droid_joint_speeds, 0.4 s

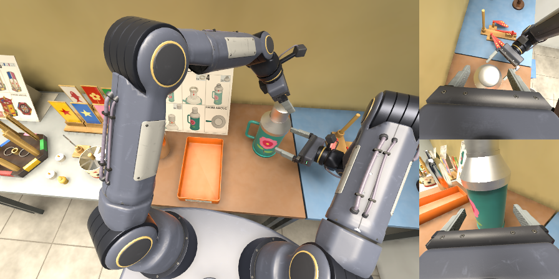R joints 6 63 -35 99 96 85 16, 512 -183 125, 45 85 -27, 88 -47 0, 110. L joints -33 46 -10 77 26 44 113, 544 -127 313, 15 -59 -79, -97 -24 0, 86. Torso joints 578. Base. Head 13 58. Camera 41 14 797, 52 12 -85, 22 -97 0

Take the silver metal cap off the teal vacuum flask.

[-0.15, 0.15, 0.13, -0.09, 0.22, -0.17, 0.01, 0.00, 0.10, 0.12, 0.08, 0.14, 0.07, -0.24, -0.17, 0.25, -0.001, 0.000, 0.000, 0.000, 0.00, 0.00]
